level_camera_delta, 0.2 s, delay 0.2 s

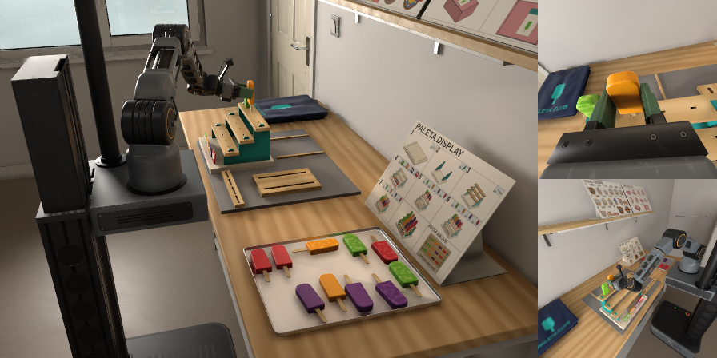R -83 532 1767, 93 26 24, 25 0 -97, 39. Base. Camera 775, -1 45 89, 100 1 0

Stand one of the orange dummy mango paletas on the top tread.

R500519500500500500490 B500500500
